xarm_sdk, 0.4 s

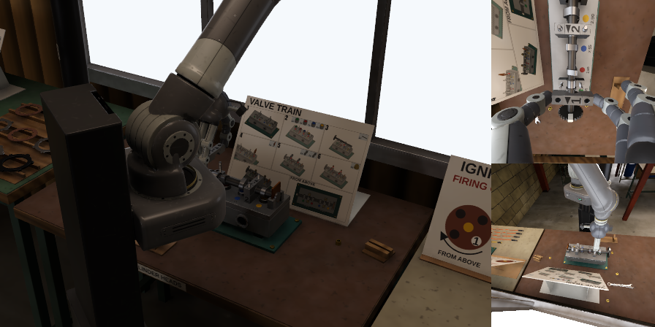R 337 357 223, 0 -1 -100, -88 -48 0, 70, tips 0 -49 176, 30 94 176, 0 45 178, -30 94 176. Base. Camera -316 -1042 1078, 41 76 -51, 88 -47 0
arm.set_servo_cartesian([337.5, 357.3, 222.9, -180.0, -0.4, -61.0])
arm.set_gripper_position(392)
arm.move_thumb(0.0, -48.8, 175.7)
arm.move_index(30.3, 94.1, 175.9)
arm.move_middle(0.0, 44.7, 178.1)
arm.move_ring(-30.3, 94.0, 175.9)
base.move(0.0, 0.0, 0.0)

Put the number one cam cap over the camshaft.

arm.set_servo_cartesian([337.0, 360.8, 203.6, -179.8, -0.2, -59.5])
arm.set_gripper_position(309)
arm.move_thumb(0.0, -36.3, 174.0)
arm.move_index(30.3, 94.1, 175.8)
arm.move_middle(0.0, 24.9, 174.3)
